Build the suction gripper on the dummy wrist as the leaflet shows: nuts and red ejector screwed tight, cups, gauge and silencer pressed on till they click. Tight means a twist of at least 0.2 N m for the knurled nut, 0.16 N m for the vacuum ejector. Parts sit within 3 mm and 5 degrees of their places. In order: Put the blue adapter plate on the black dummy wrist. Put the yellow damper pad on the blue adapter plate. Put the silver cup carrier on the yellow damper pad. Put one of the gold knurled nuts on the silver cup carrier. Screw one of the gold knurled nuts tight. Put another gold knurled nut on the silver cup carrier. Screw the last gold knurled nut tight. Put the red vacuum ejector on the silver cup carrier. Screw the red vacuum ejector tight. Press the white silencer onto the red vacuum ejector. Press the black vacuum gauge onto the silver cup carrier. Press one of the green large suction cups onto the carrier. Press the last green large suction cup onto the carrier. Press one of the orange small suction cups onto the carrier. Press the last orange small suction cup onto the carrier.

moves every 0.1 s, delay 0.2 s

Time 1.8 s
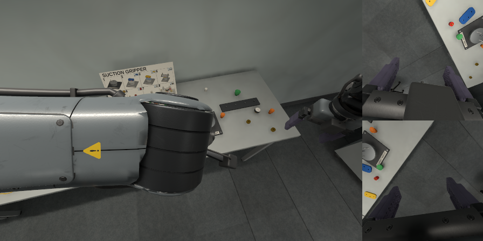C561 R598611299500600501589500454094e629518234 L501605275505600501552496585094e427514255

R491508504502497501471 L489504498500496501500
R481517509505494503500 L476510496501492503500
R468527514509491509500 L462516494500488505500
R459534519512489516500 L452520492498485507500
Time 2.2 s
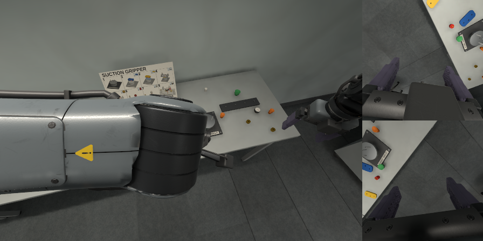C561 R594614301498600504591504458094e631520236 L496607274503600502547497588094e424515254

R454537521513489523500 L447522490497483508500
R452536521513489527500 L446522490497483508500e473508494
R454534519512490522500 L449521490498484506500e472508492
R458532518510491515500 L452519492500485505500e471510491
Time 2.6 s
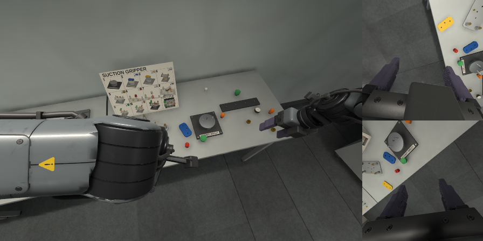C561 R575630310466592519590538477065e641542239 L473616270492600498524504597094e412518253

R468526515507493509500e507582510 L462516494501488503500e475509491
R481518510504496504500e500588505 L475511495501492502500e489504494
R487513506503497501500e493568505 L483507497502495501500e487504494
R486511506503497500500e490545508 L485506498502495501500
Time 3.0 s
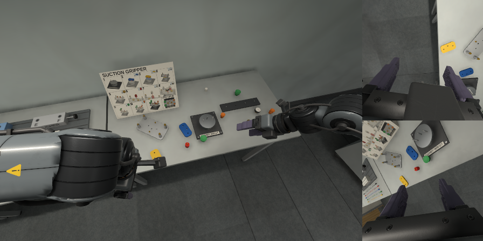C561 R562641316450583524584553491065e644576243 L457623267488599497506504600094e402522249

R487512506502498500500e490530509 L484507498502495501500
R487511506502497500500 L484507498502495501500
R487512506503497499500 L483507497502495500500
R478522510504495499500 L471512496504491501500
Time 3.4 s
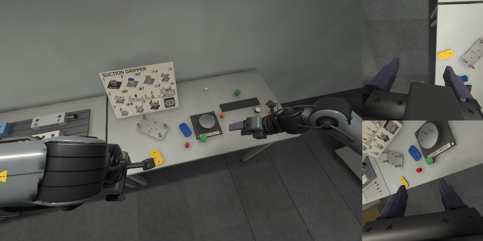C561 R557646318449582525584553496065e641589245 L451626267487599499499501600094e397524248

R465533515507493500500 L456519494506486501500
R457538519508492501500 L447522492507483501500
R457539519509491501500 L446523491508483501500e460523463
R460540520511491497500 L446523493510483501500e462526457
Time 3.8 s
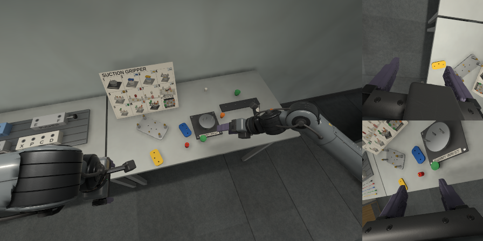C561 R542659325446580527584553510065e630608253 L433634264486599504479493598094e382532238

R461541520512491491500 L446523493512483502500e463531452
R462541521515491483500 L445523493515483503500e466537445
R464542522518491477500 L445522494517483504500
R465541522518490476500 L446522495517483504500e476553431
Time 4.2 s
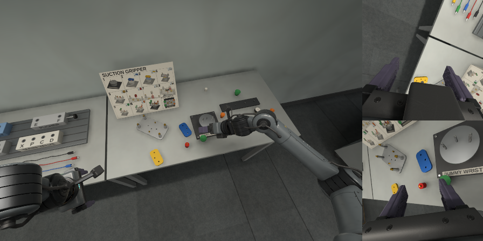C561 R525677334453582534587538531065e613622261 L409644261481597518455476586094e365545217

R467540522516490479500 L448521495516484504500e485559425
R475532518512493487500 L457517495512488504500
R485522512507496494500 L471512495508492502500
R494512508503498498500 L484507499504495501500
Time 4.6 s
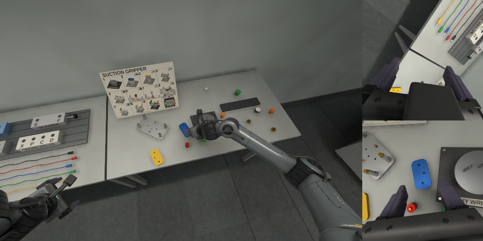C561 R511693343471584547587503548065e596628269 L387652259471590533440456567094e358567187

R497506505 L492503500502497501500
R499502503501500500500
L499500500
hold
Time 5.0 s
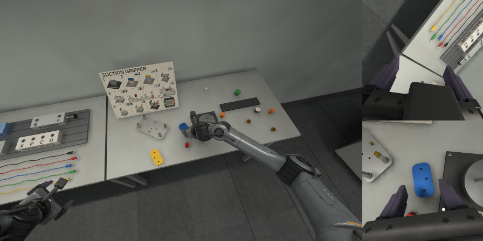C561 R508696345472583548587500550065e593628270 L383654259468588535437453562094e359571181

L500500500
hold
R497508504
R494518510
R491523514
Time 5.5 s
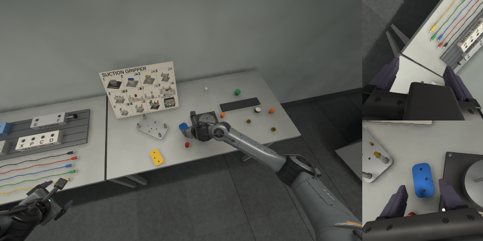C561 R508696345472583549587500550065e594628270 L383654259468588535437453562094e359571180

R491524514
R493520511
R495514508
R498507504
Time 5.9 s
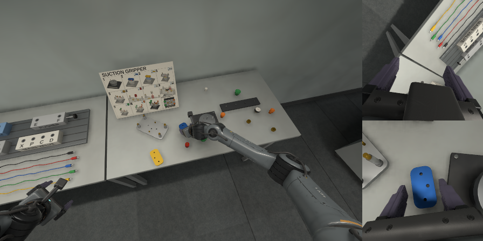C561 R505707351472583548586500550065e584630273 L383654259468588535437453562094e359571180

R500502501
hold
R500500500500500500460
R500500500500500500460
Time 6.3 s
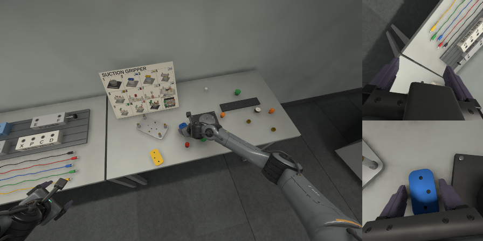C561 R504710353472583549586500550065e582630273 L383654259468588535437453562094e359571180

R500500500500500500460
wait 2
R500500500500500500460
R500500500500500500490
R500500500500500500490
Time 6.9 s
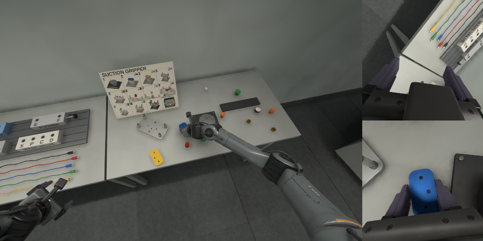C561 R504710353472583548586500550052e582630273 L383654259468588535437453562094e359571180

R500500500500500500490
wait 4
R503491495
R506480490
R509467491500498500500
R511457495500493500500
R518449502500481500500
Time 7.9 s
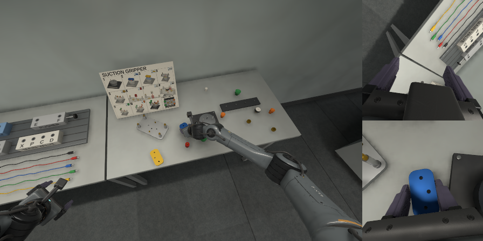C561 R505705351472583549587500550052e586629272 L383654259468588535437453562094e359571180

R527450507500468500500
R536460513499456500500e524464517
R540472515499451500500
R535482514499455500500
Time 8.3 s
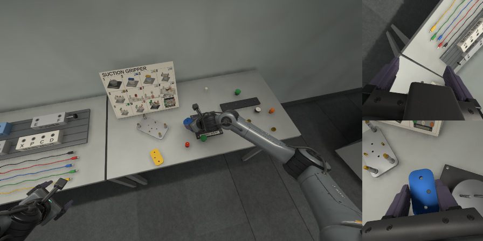C561 R513686350460583540570499572052e599620275 L383654259468588535437453562094e359572180

R530490511499463500500e481462532
R526495509499467501500e470458534
R523501509500473501500e461464531
R517507508500481500500e455475523
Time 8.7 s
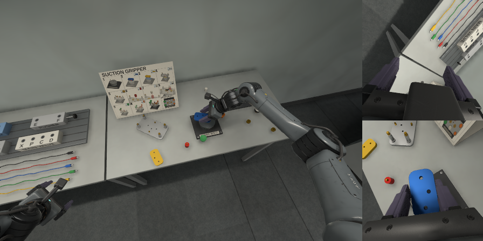C561 R530678356444583503505500600052e594600290 L383654259468588535437453562094e359571180

R510508505500489499500e465485514
R505504504501495499500
R504502502
hold
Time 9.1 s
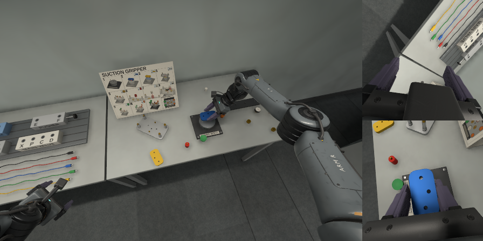C561 R536680358445583489480500598052e580592297 L382654259468588535437453562094e359571180

R500500500
hold
hold
R500503501
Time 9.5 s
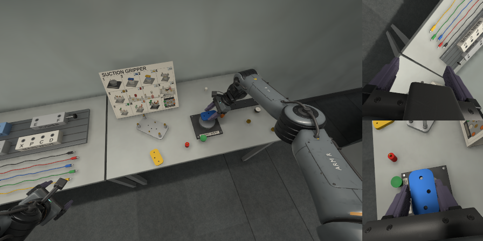C561 R537680359445583489479500598052e580592297 L383654259468588535437453562094e359571180

R499506502
R499506501e495500501
Re501499501
R501502501e503499500
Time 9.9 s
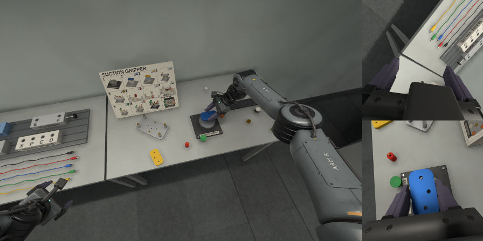C561 R536682359445583489479500598052e578593298 L383654259468588535437453562094e359571180

Re502499500
R500502500
R500502500e501499500
R500503500e502499500
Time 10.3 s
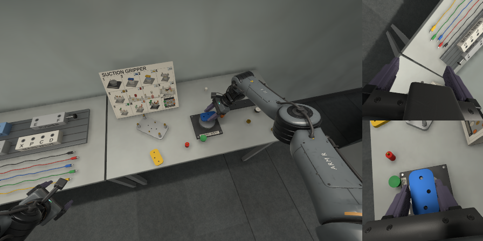C561 R536683359445583489479500598052e578593298 L383654259468588535437453562094e359571180

R500502501e502499500
R500502500e501501500
hold
hold
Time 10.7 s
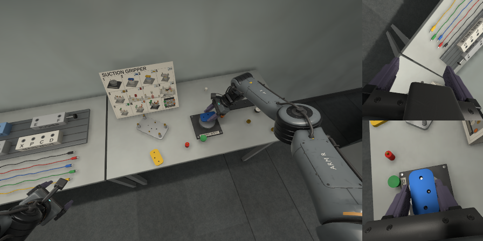C561 R536685359445583489479500598052e579593297 L383654259468588535437453562094e359571180

hold
R500507501e496502500
R500515501e492505500
R499519500e491508499
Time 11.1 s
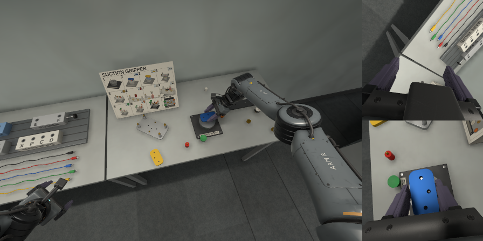C561 R536685359445583489479500598052e578593297 L383654259468588535437453562094e359571180

R500518500e492509498
R500514500e494508498
R500509500e497505499
Re499502500
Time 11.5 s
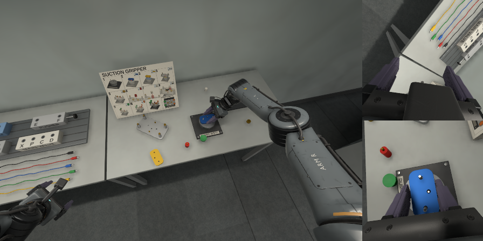C561 R536693359445583488479500598052e574597297 L383655259468588535437453562094e359571181

hold
hold
R500500501500499500512
hold
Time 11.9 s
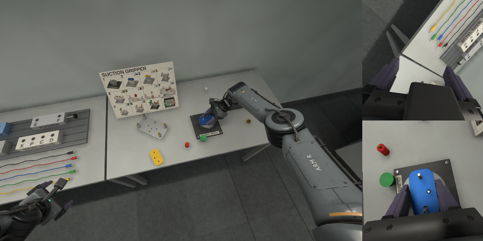C561 R536695359445583489479500598052e574597297 L383654259468588535437453562094e359571180

R500500500
hold
hold
hold
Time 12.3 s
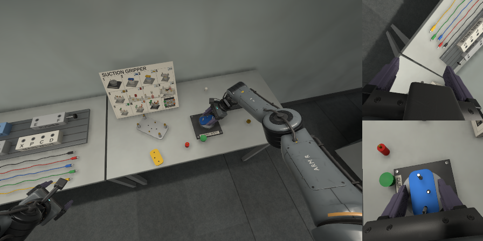C561 R536695359445583488479500598064e573598297 L383654259468588535437453562094e359571180

R505491501e515489502
R511482501500502500500
R514478497500509500500
R512477492500516499500
